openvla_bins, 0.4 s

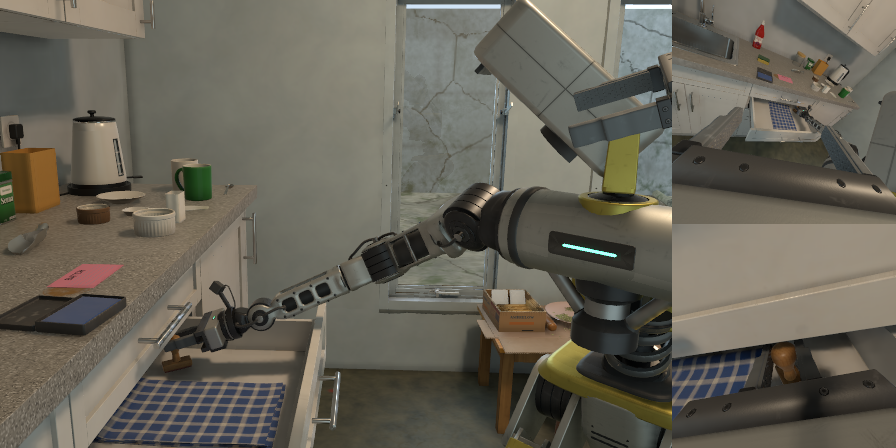R -356 256 1315, -95 30 5, -3 -23 97, 29. L 249 -109 606, -85 21 48, 36 -43 83, 110. Camera 613, 1 -97 -22

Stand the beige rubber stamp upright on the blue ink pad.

174 113 88 128 94 119 45 128 128 128 128 128 128 255
